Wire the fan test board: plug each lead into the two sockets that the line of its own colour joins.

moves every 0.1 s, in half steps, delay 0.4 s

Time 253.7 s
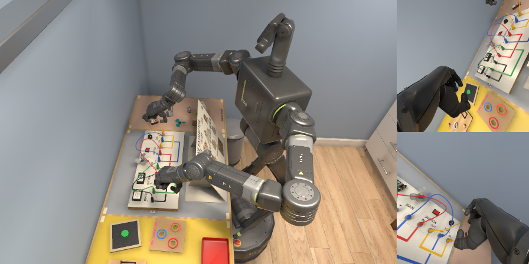C545 R456729501501599511400500504025t516520607i516575607m506543575r490540566l479539560e489687574 L479717394485598486586506450009t518470606i518436608m506456574r490460566l479461559e573659348

R499454503494502499500
R501456502
R502462503
R503478501
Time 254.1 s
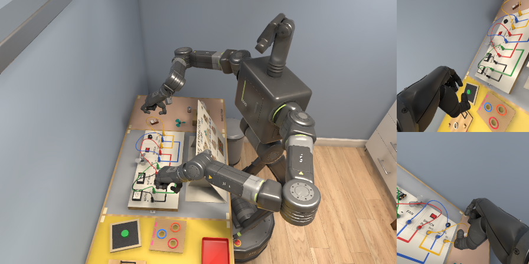C545 R455717502501600506400501505025t516520607i516575607m506543575r490540566l479539560e488683575 L479716394485598486586506450009t518470606i518436608m506456574r490460566l479461559e573659348

R503492501
hold
hold
hold
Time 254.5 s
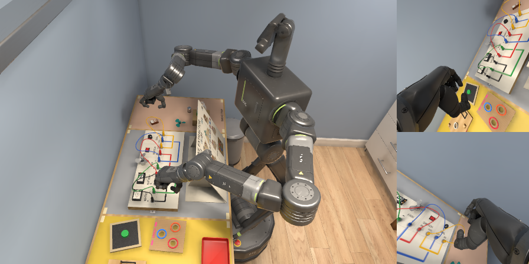C545 R455709502502600504400502506025t516520607i516575607m506543575r490540566l479539560e488680575 L479716394485598486586506450009t518470606i518436608m506456574r490460566l479461559e573659348

hold
hold
hold
hold
